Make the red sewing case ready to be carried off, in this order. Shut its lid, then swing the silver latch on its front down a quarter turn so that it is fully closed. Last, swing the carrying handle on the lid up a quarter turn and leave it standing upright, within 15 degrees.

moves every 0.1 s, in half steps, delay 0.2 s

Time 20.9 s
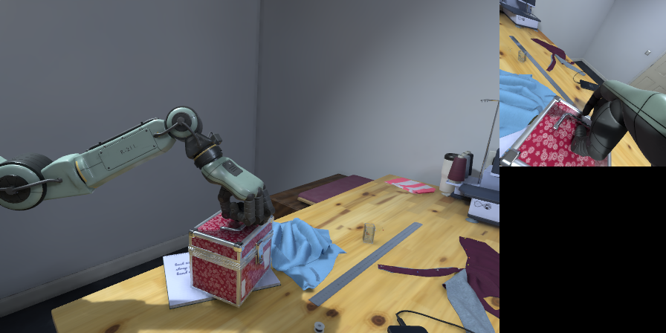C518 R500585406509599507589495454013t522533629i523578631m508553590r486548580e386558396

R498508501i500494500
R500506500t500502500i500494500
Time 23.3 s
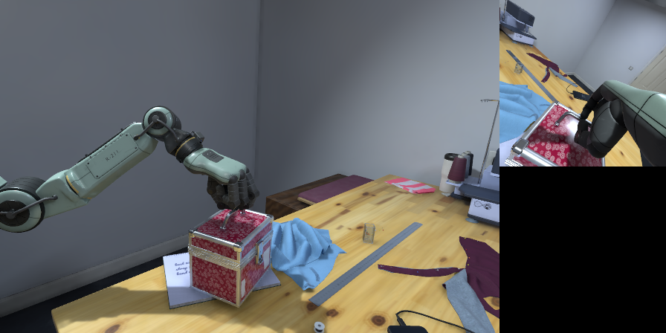C518 R495578408529596496585473455000t523544628i525566631m508553577r486550569e378575401

R491502505486500476500
R493502504489500481500
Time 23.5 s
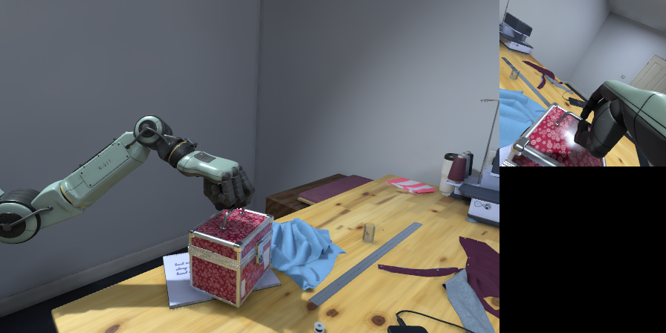C518 R494578409540591491581460457000t523544628i525566631m508553576r486551568e374582402

R497502502493500488500
hold
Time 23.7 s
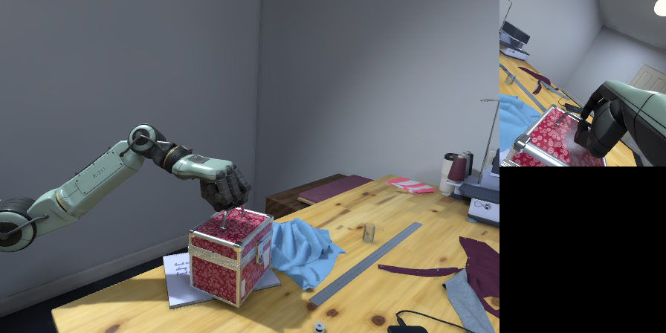C518 R493577409548586486577451460000t523544628i525566631m508554576r486552567e370587403

hold
hold
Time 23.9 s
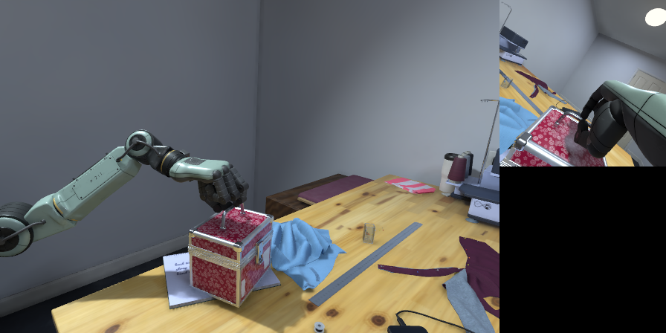C518 R493577409553583484575446461000t523544628i525566631m508554576r486552567e368590403

hold
R500500500t500502499i500497499
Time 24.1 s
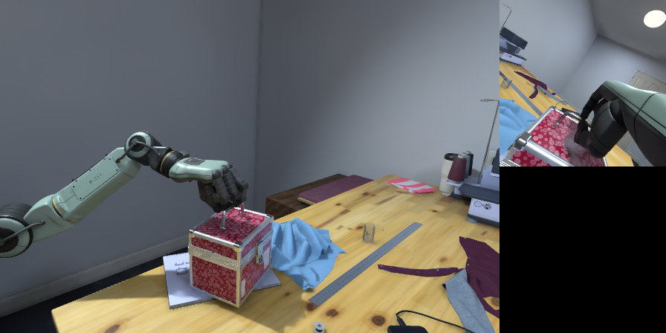C518 R493577409553583484574445461000t523544628i525566631m508554576r486552567e368590403

R498498501t500500501i500499500
R497496499t500499500i500501500
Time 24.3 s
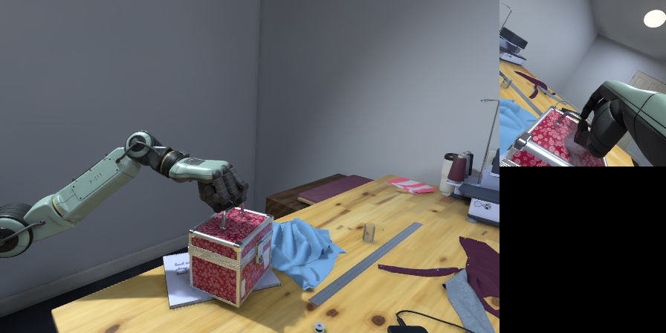C518 R493577409553583484574445461000t523544628i525566631m508554576r486552567e368590403

R496494500
R492486502t500499499i500502499
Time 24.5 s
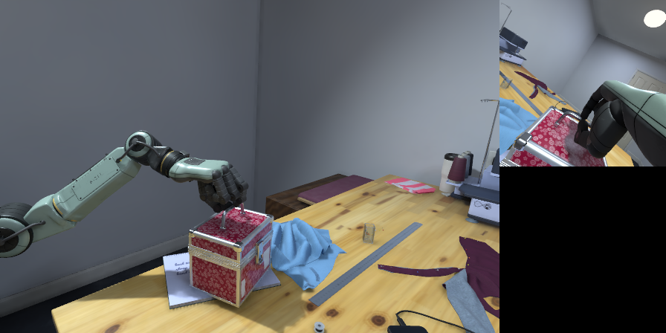C518 R493577410553583484574445461000t523544628i525566631m508554576r486552567e368590403

R487476505t500501500i500499500
R482462505501500502500t500497500i499505500m500499505r500498504
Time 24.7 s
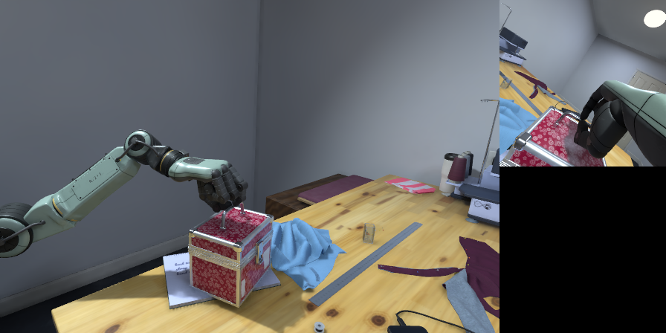C518 R493577409553583484574445461000t523543628i525566631m508554576r486552567e368590403

R481448506503500505500t500493500i499508500m500498509r500497508
R489434504506502510500t500489501i499511500m500498509r500497509
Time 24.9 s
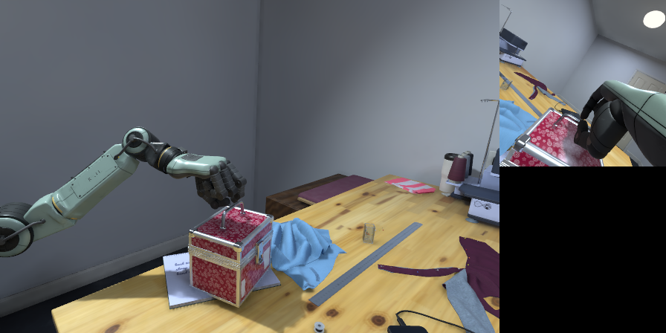C518 R491574410553583484574445461000t523543628i525567630m508554576r486552567e368590404

R498428504506500515500t500488502i499511500m500499508r500498508
R502434503506500515500t500489501i499511500m500500505
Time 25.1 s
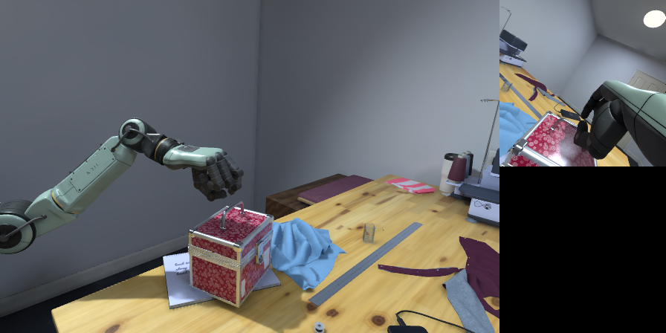C518 R489569411552584485575447461002t523541628i524571630m508553580r486550571e369588405

R501450502507500512500t499489501i498511500
R500472500t497489506i498511503m500500502r500500501
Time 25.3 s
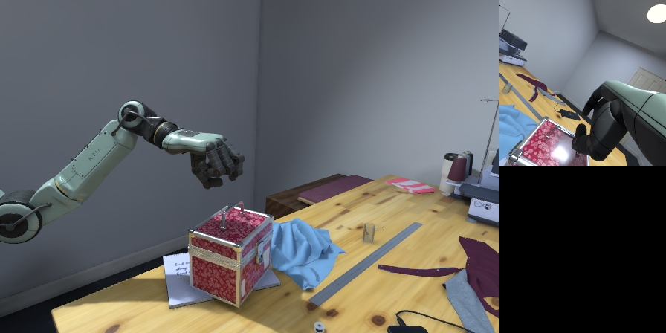C518 R489561411547587487578452459012t523533629i524578630m508552586r486549577e373581406

Rt496489512i498508507m500500501
Rt497489515i497511514
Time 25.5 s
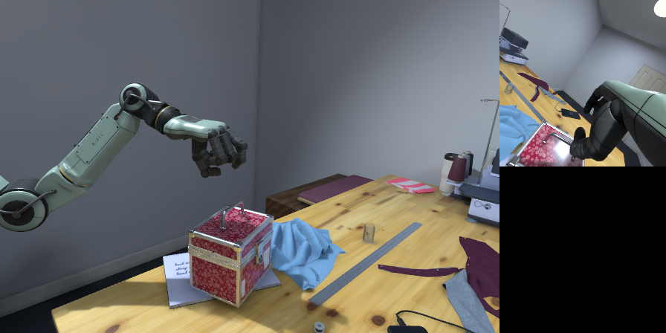C518 R489555412543590489580457458023t522527629i523585630m508552588r486548579e377575406

Rt500491513i498511516r500500501
Rt502491508
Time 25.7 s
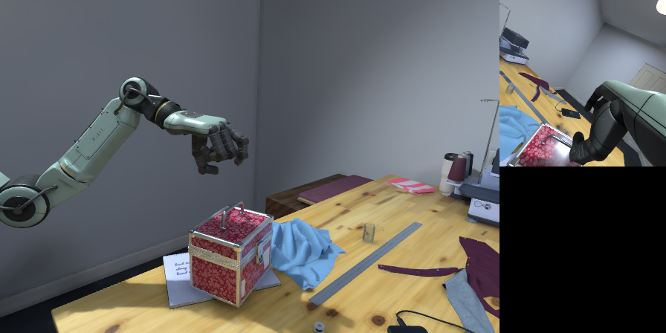C518 R489554412542590490580458458033t520520635i521591634m508552589r486548579e377573406

Rt502489504i500510505
Rt501489501i500510501
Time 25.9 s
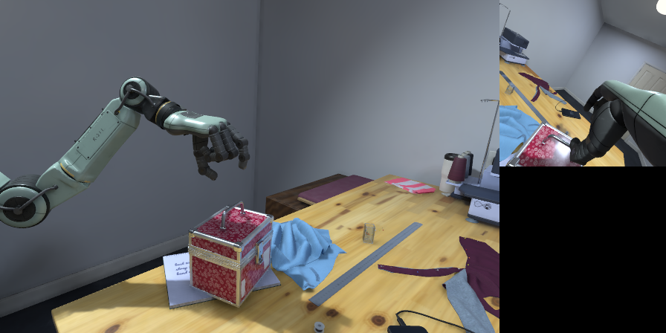C518 R489554412542590490580458458044t519512645i519600645m508552589r486548579e377573406

Rt500488500i500512500
Rt500488500i500511500
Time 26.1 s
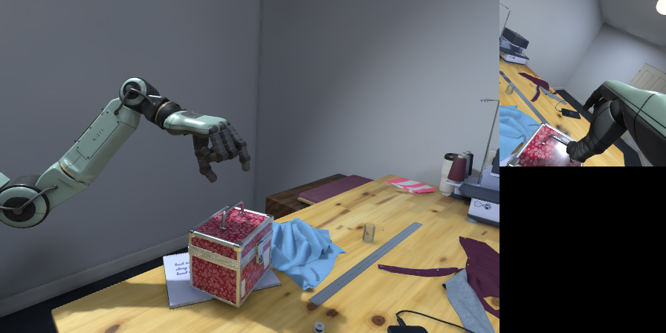C518 R489554412542590490580457458053t520507649i519605650m508552589r486548580e377574406

Rt499488499i501510499
Ri501508498
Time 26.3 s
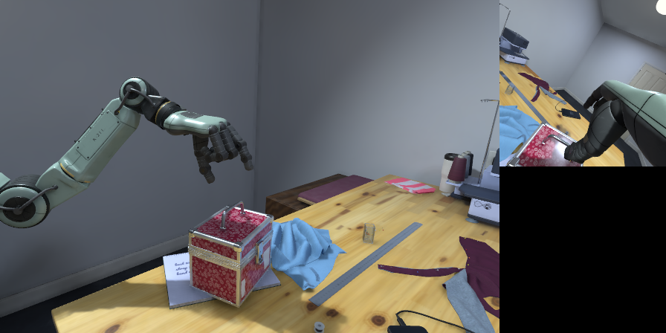C518 R489554412542590490580457458064t521499649i519613650m508552589r486548580e377574406

Rt499496499
Ri500503499
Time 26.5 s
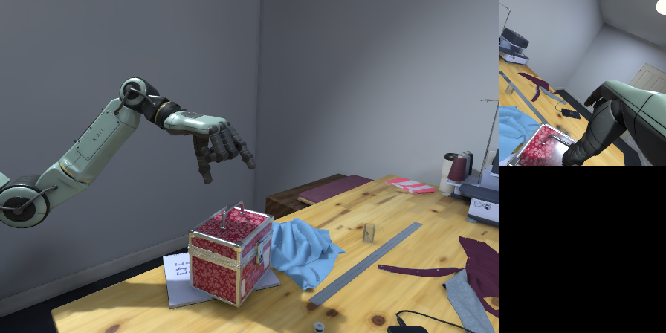C518 R489554412542590490580457458076t520491649i519620650m508552589r486548580e377574406

hold
hold
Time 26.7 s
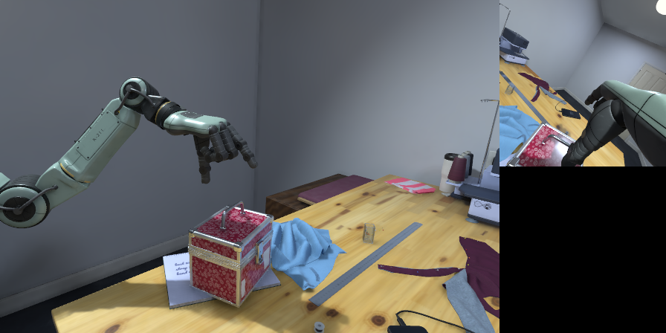C518 R489554412542590490580457458081t520487648i520624648m508552589r486548580e377574406

hold
hold
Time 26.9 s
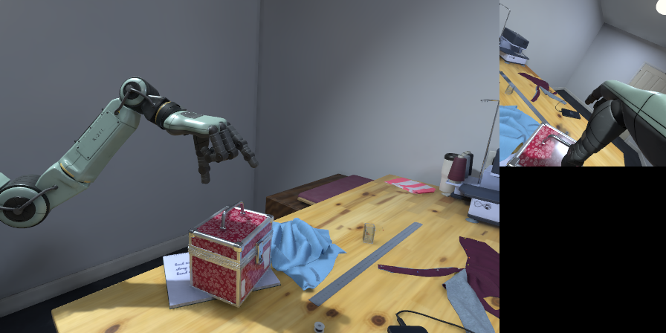C518 R489554412542590490580457458082t520487648i520625648m508552589r486548580e377574406

hold
hold
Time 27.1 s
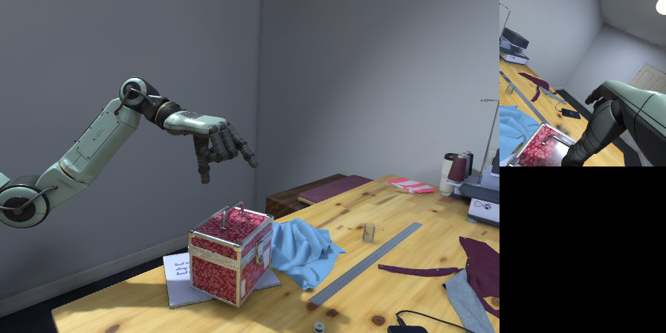C518 R489554412542590490580457458083t519487647i520625648m508552589r486548580e377574406

hold
hold
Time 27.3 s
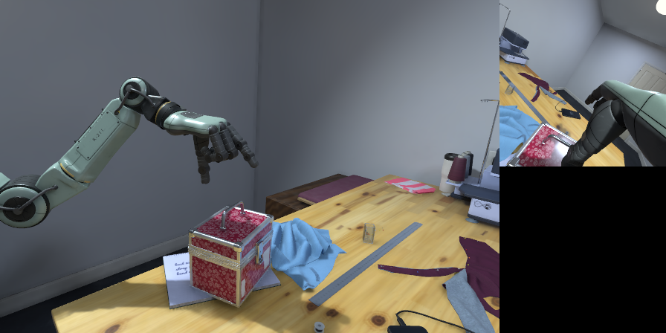C518 R489554412542590490580457458083t519487647i520625648m508552589r486548580e377574406

hold
hold
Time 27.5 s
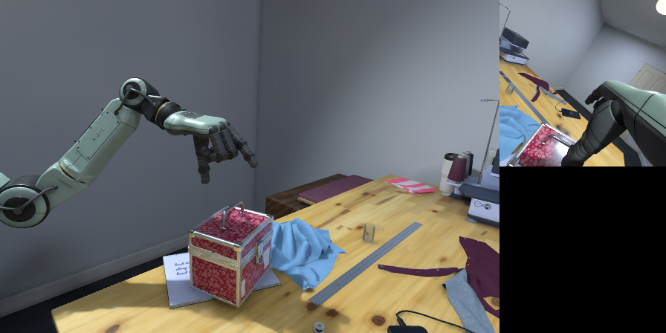C518 R489554412542590490580457458083t519487647i520625648m508552589r486548580e377574406

hold
hold
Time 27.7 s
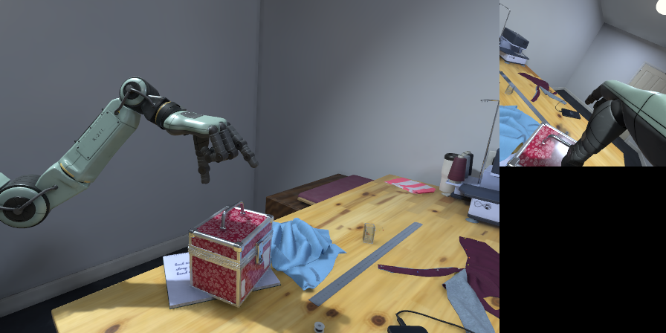C518 R489554412542590490580457458083t519487647i520625648m508552589r486548580e377574406

hold
hold
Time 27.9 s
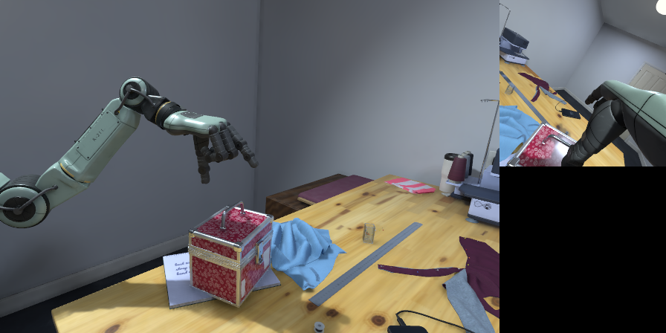C518 R489554412542590490580457458083t519487647i520625648m508552589r486548580e377574406

hold
hold
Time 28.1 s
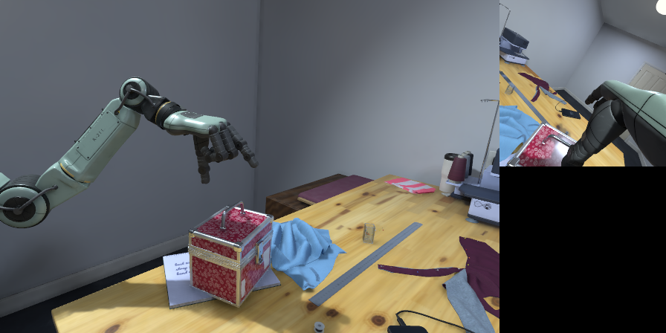C518 R489554412542590490580457458083t519487647i520625648m508552589r486548580e377574406

hold
hold
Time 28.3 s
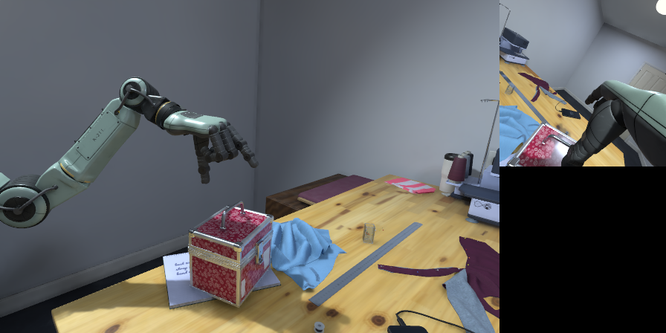C518 R489554412542590490580457458083t519487647i520625648m508552589r486548580e377574406

hold
hold
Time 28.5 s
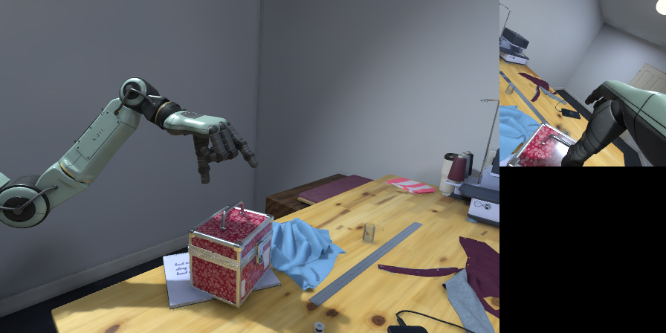C518 R489554412542590490580457458083t519487647i520625648m508552589r486548580e377574406

hold
hold
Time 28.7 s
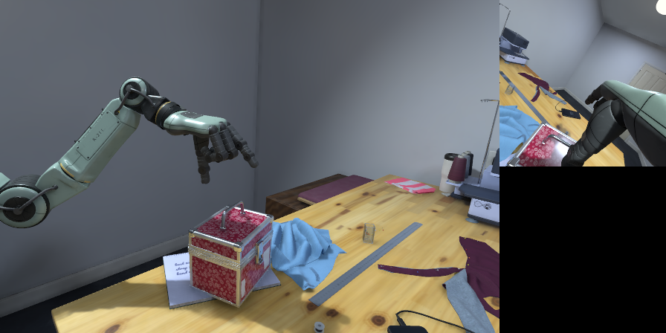C518 R489554412542590490580457458083t519487647i520625648m508552589r486548580e377574406

hold
hold
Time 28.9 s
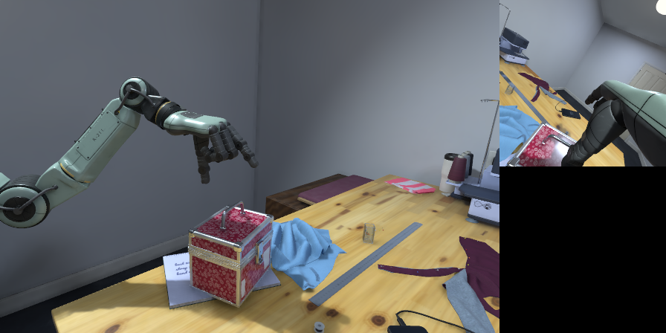C518 R489554412542590490580457458083t519487647i520625648m508552589r486548580e377574406

hold
hold
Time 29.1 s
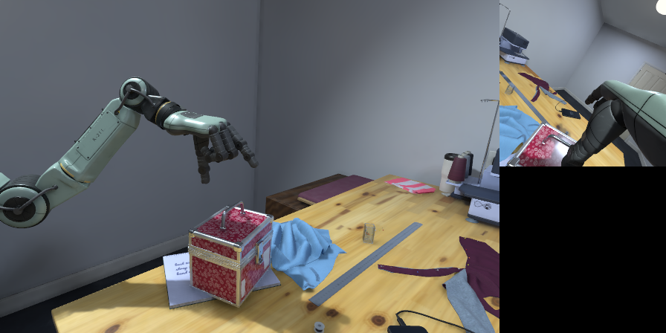C518 R489554412542590490580457458083t519487647i520625648m508552589r486548580e377574406

hold
hold
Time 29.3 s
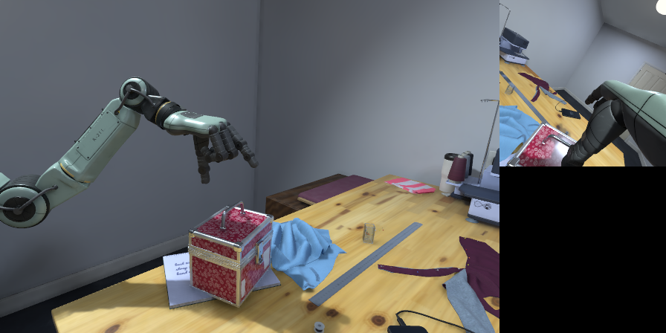C518 R489554412542590490580457458083t519487647i520625648m508552589r486548580e377574406

hold
hold
